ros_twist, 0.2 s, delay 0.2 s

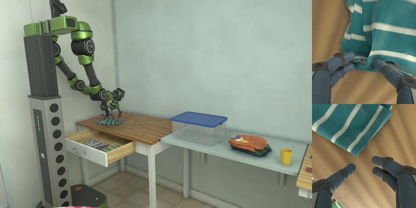R 522 -18 869, 20 6 -98, 87 -47 15, 30, tips 0 -24 145, 12 23 146, -12 23 147. L 572 204 821, 9 2 -100, -94 -34 -9, 34, tips 0 26 146, 12 -25 147, -12 -25 147. Base. Camera -866 -1597 1400, 77 61 -20, 62 -79 -2

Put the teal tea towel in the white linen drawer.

right_twist: {linear: {x: 0.000, y: 0.000, z: 0.000}, angular: {x: 0.00, y: 0.00, z: 0.00}}
right_gripper: {position: 0.030}
right_thumb: {thumb_x: 0.000, thumb_y: 0.000, thumb_z: 0.000}
right_index: {index_x: 0.000, index_y: 0.000, index_z: 0.000}
right_middle: {middle_x: 0.000, middle_y: 0.000, middle_z: 0.000}
left_twist: {linear: {x: 0.004, y: -0.021, z: 0.037}, angular: {x: 0.07, y: -0.22, z: 0.00}}
left_gripper: {position: 0.034}
left_thumb: {thumb_x: 0.000, thumb_y: 0.000, thumb_z: 0.000}
left_index: {index_x: 0.000, index_y: 0.000, index_z: 0.000}
left_middle: {middle_x: 0.000, middle_y: 0.000, middle_z: 0.000}
cmd_vel: {linear: {x: 0.000, y: 0.000}, angular: {z: 0.00}}
